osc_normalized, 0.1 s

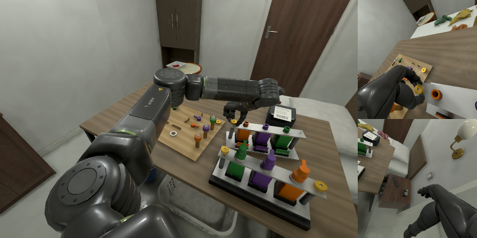R 366 -336 1189, -1 0 -100, 100 0 -1, 96, tips 15 -12 123, 21 106 124, 4 106 125, -13 107 122, -28 104 102. L 559 351 970, 0 1 -100, -20 -98 0, 23, tips 15 -26 124, 24 -63 126, 6 -65 126, -10 -40 66, -21 -39 59. Base. Head 54 37. Camera 63 68 1400, 45 65 -62, 81 -59 -3

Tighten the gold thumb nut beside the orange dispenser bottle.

[-0.006, 0.007, 0.004, 0.000, 0.000, 0.000, -1.00, 0.000, 0.000, 0.000, 0.000, 0.000, 0.000, 0.000, 0.000, 0.000, 0.000, 0.000, 0.000, 0.000, 0.000, 0.000, -0.004, 0.003, 0.000, 0.005, 0.000, -0.305, 0.86, 0.003, -0.013, 0.000, 0.000, 0.006, 0.000, 0.000, 0.000, 0.000, 0.000, 0.000, -0.010, -0.001, 0.000, -0.006, 0.000, 0.000, 0.000, 0.000, 0.000]
